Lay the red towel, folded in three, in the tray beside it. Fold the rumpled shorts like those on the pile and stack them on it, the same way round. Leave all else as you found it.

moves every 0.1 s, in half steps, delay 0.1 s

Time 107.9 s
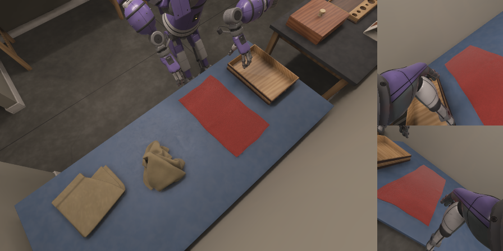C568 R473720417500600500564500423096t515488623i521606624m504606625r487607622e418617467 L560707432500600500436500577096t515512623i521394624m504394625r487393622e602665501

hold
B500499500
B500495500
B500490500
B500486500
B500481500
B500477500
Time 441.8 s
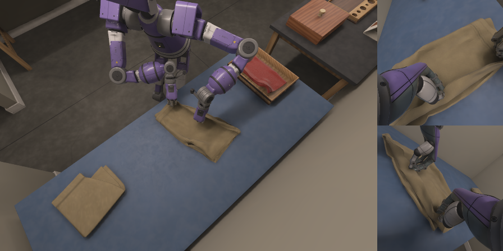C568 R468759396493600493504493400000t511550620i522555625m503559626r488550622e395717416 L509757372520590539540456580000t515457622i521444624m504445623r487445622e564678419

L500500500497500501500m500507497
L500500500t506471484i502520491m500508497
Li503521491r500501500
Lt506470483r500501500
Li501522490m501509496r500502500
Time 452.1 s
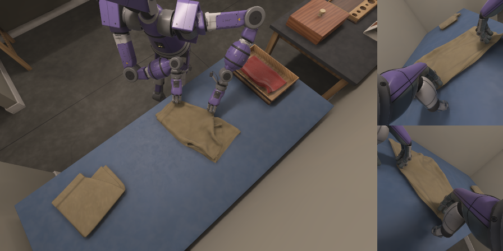C568 R475760405493600493499493400044t515518624i521576625m504576625r487577622e406735435 L527761389498600496545505589043t515482624i521424625m504424625r487424622e571661453

R505484510e516508515 L508482502501496498500
R502468507e519506514 L506466495499492496500
R501454504e531516541 L507454492499490496500
R500448500e543524565 L510452486501490496500
R488452492500494500500e523514541 L518464474502488494500
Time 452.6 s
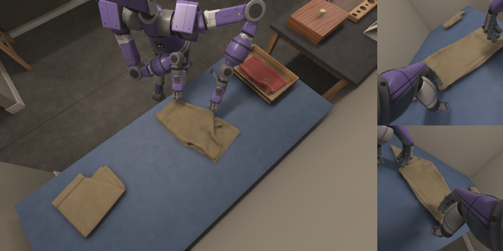C568 R477750407494600493499493400044t515517624i521576625m504576625r487577622e414739446 L530751387501600496538504592043t515482624i521424625m504424625r487423622e569652455

R474458482500488500500e494502500 L524478462501484496500
R460462467501486498500e467494471 L533486447501482496500
R450464457503484497500e448484451 L537488440501482496500
R449468455503484497500e432474441 L538492438503482497500
R452474458501484496500e427470444 L533494441503482497500
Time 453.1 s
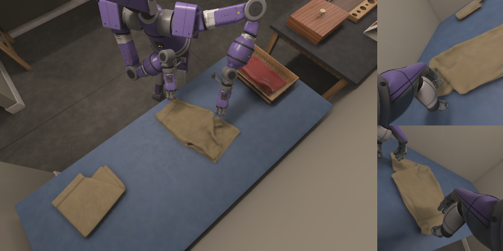C568 R466740398497600494513495401044t515517624i521576625m504576625r487577622e404736438 L539747374505600498523500597043t515482624i521424625m504424625r487423622e569649446

R457482464501486496500e431472458 L525496447501484496500
R465490470503488497500e448482478 L516498455499488497500
R474494477503490497500 L514498462498488499500
R480498483503490497500 L508500473500488500500
R488498490 L502500486
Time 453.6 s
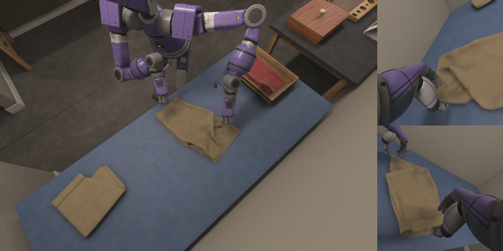C568 R457737391500600496524496403044t515517624i521576625m504576625r487577622e391732432 L543747362506600500510499599043t515482624i521424625m504424625r487423622e569652440

L502500494
R500500500500500500500 L502500501498500499500
hold
hold
L495504496
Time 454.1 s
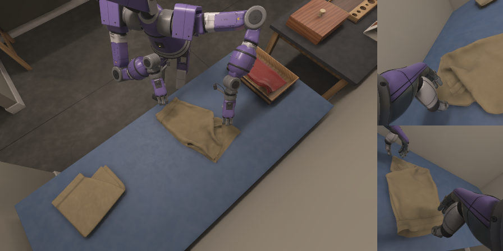C568 R456737390501600496525496403044t515517624i521576625m504576625r487577622e390732432 L543747362507600499509500600043t515482624i521424625m504424625r487423622e569653440

L489508495
L483518493497496501500
L479528494497494503500
L478538491496494505500
L485544493496494505500
